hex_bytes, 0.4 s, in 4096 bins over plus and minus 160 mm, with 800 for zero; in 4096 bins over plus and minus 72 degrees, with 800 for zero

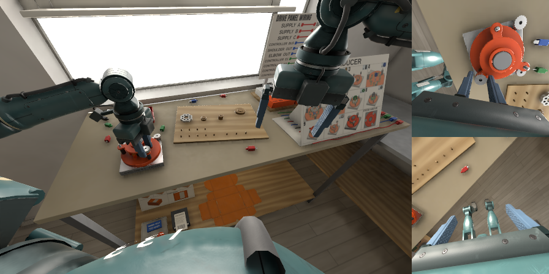R 181 209 260, 0 100 0, 97 0 -26, 110. L -191 348 319, 0 100 1, 17 -1 99, 32. Base. Camera 428, 0 68 73, 100 0 0

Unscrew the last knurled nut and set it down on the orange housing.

8008008008008008000008047FE8047F57F9CF0B56800800800
